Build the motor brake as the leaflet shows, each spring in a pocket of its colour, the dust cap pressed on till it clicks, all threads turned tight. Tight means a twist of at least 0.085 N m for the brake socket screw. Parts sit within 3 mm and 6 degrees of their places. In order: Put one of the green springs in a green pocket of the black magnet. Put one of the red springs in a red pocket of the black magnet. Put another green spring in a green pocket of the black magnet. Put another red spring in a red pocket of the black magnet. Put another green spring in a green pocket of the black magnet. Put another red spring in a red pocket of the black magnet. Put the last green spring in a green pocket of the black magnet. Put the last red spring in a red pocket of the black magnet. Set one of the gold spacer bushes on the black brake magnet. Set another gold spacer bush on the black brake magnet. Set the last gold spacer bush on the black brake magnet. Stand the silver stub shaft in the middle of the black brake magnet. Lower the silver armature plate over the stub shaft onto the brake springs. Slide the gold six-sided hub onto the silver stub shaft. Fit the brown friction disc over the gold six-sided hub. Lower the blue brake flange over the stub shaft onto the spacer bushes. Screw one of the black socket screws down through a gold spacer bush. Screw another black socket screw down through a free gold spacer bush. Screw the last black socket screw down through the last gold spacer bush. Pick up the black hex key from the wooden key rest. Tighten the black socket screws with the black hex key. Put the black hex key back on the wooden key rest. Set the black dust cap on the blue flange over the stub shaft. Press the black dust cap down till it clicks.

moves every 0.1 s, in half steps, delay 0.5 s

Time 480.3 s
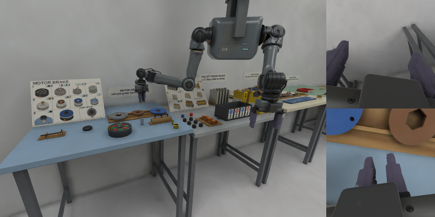C518 R459580533499600500427500431020e547547538 L618578414500600500400500509094e663535491

R561504429502516500500
R563506431502516500500
R563506431500518500500
R559506430500518500500
R554510438500514500500
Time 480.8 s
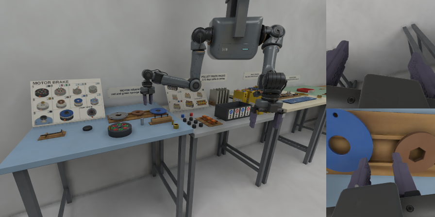C518 R475582515499600501419500442036e559548541 L619578413500600500400500509094e663534491

R544514451500512500500
R528522467500508500500
R512526483
R505516495
hold
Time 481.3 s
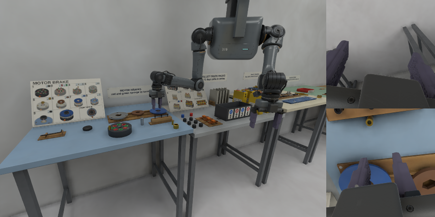C518 R491584496498600503410500455036e564548546 L619578413500600500400500509094e663534491

hold
hold
hold
R500516500
R500534498
